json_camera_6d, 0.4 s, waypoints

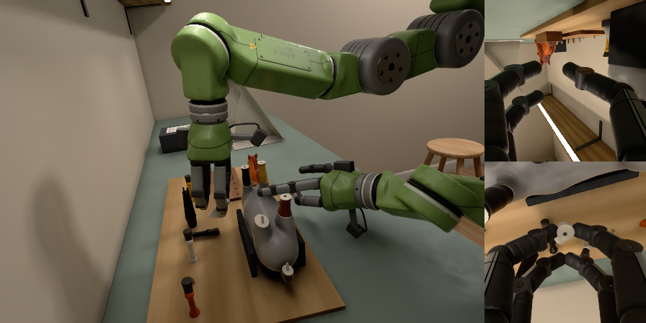R -50 71 504, 1 92 40, -6 40 -92, 12, tips 18 -14 147, 18 14 147, -18 5 146, -18 -7 146. L 111 45 589, -61 -2 80, -77 26 -58, 21, tips 18 4 145, 18 -33 147, -18 -33 146, -18 107 125. Base. Camera 359, -12 -92 -38
{"right": {"position": [-0.050, 0.071, 0.504], "rotation": [0.998, 0.014, -0.058, -0.059, 0.397, -0.916], "gripper": 0.012, "thumb": [0.018, -0.014, 0.147], "index": [0.018, 0.014, 0.147], "middle": [-0.018, 0.005, 0.146], "ring": [-0.018, -0.007, 0.146]}, "left": {"position": [0.111, 0.045, 0.589], "rotation": [0.198, 0.965, 0.172, -0.770, 0.261, -0.581], "gripper": 0.021, "thumb": [0.018, 0.004, 0.145], "index": [0.018, -0.033, 0.147], "middle": [-0.018, -0.033, 0.146], "ring": [-0.018, 0.107, 0.125]}, "base": [0.000, 0.000, 0.000]}

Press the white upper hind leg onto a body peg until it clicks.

{"right": {"position": [-0.025, 0.039, 0.443], "rotation": [0.986, 0.049, -0.161, -0.167, 0.400, -0.901], "gripper": 0.000, "thumb": [0.018, 0.000, 0.141], "index": [0.018, -0.006, 0.138], "middle": [-0.018, -0.013, 0.137], "ring": [-0.018, 0.011, 0.137]}, "left": {"position": [0.114, 0.057, 0.593], "rotation": [0.259, 0.944, 0.206, -0.762, 0.331, -0.556], "gripper": 0.022, "thumb": [0.018, 0.005, 0.145], "index": [0.018, -0.033, 0.147], "middle": [-0.018, -0.033, 0.147], "ring": [-0.018, 0.106, 0.125]}, "base": [0.000, 0.000, 0.000]}
